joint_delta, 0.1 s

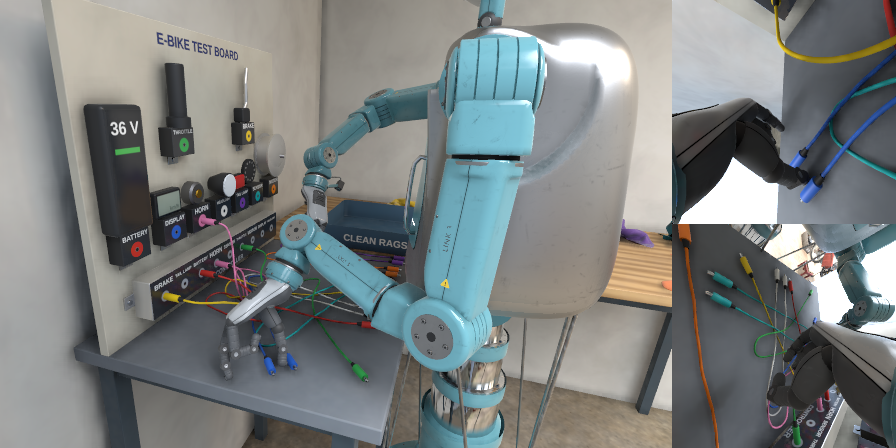R joints 90 42 -114 108 96 -35 -77, 417 -106 90, 40 7 -91, -55 81 -18, 12, tips 17 28 106, 18 66 108, 6 43 74. L joints 3 7 -24 111 -39 -105 48, 355 264 15, -26 29 -92, -75 -66 0, 49, tips 15 -3 124, 15 -90 125, 6 -43 74. Torso joints 335. Base. Camera 92 738 429, 26 -92 -30, -96 -29 4

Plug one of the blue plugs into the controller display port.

R500500500500500500500501t500500500i500500500m500500501 L487494487513486491505499t501500500i500500500m500500499
